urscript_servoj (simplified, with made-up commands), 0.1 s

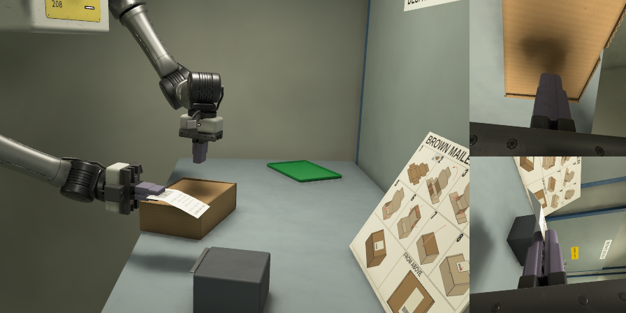R joints 12 41 -67 92 -80 -52 35, 459 -223 954, 99 13 -4, 4 1 100, 0. L joints 31 9 -54 89 33 -102 -32, 442 11 980, -6 0 -100, -100 -5 6, 0. Torso joints 573. Base. Camera 971 -1062 1253, -37 90 -22, 92 38 2
right: servoj([0.2181, 0.7188, -1.1671, 1.6100, -1.3997, -0.9082, 0.6057])
right: rq_move(254)
left: servoj([0.5424, 0.1493, -0.9438, 1.5490, 0.5721, -1.7862, -0.5657])
left: rq_move(255)
set_torso([0.573])
set_base([0.000, 0.000, 0.0000])

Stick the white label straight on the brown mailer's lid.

right: servoj([0.1728, 0.6610, -1.1999, 1.6764, -1.3734, -0.9963, 0.4873])
right: rq_move(255)
left: servoj([0.5543, 0.1318, -0.9533, 1.5273, 0.5584, -1.7723, -0.5681])
set_base([0.000, 0.000, -0.0002])
